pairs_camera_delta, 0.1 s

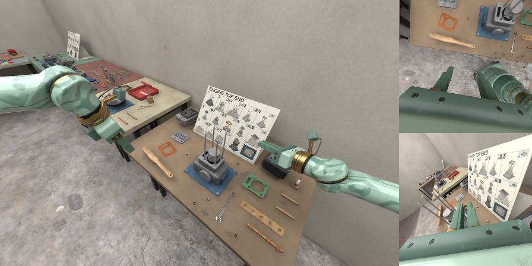R 241 42 561, -54 -34 77, 83 -9 55, 9. L -238 33 476, 18 60 78, 72 46 -52, 55. Base. Head 0 41. Camera 641, 0 -75 -66

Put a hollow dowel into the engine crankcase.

R: position x=-39 y=-33 z=-7 rotation rx=+1.5 ry=-9.6 rz=-11.1 grip=-9 | L: position x=+0 y=+0 z=+0 | base forward=+0 left=+0 turn_left=+0.0
